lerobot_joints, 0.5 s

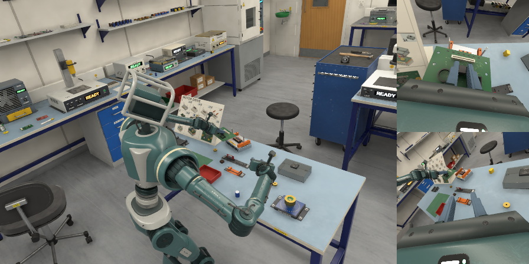R joints 32 67 -43 107 127 -32 137, 495 -197 1013, 48 82 -31, 76 -56 -32, 36. L joints 69 56 -89 97 24 -40 -111, 624 283 934, 82 -6 -57, -7 -100 0, 19. Torso joints 427. Base. Camera -304 -1067 1883, 42 76 -50, 83 -54 -12
{"right_j1.pos": 32.1, "right_j2.pos": 67.4, "right_j3.pos": -43.1, "right_j4.pos": 107.5, "right_j5.pos": 127.4, "right_j6.pos": -31.7, "right_j7.pos": 136.5, "right_grip.pos": 33, "left_j1.pos": 68.8, "left_j2.pos": 56.1, "left_j3.pos": -88.7, "left_j4.pos": 96.5, "left_j5.pos": 23.9, "left_j6.pos": -39.6, "left_j7.pos": -110.9, "left_grip.pos": 17, "t1.pos": 426.9, "forward.pos": 0.0, "left.pos": 0.0, "turn_left.pos": 0.0}

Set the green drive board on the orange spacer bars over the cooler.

{"right_j1.pos": 32.1, "right_j2.pos": 67.4, "right_j3.pos": -43.1, "right_j4.pos": 107.5, "right_j5.pos": 127.4, "right_j6.pos": -31.7, "right_j7.pos": 136.5, "right_grip.pos": 33, "left_j1.pos": 71.6, "left_j2.pos": 47.7, "left_j3.pos": -89.7, "left_j4.pos": 83.4, "left_j5.pos": 29.6, "left_j6.pos": -35.9, "left_j7.pos": -116.2, "left_grip.pos": 0, "t1.pos": 427.0, "forward.pos": 0.0, "left.pos": -0.2, "turn_left.pos": 0.0}
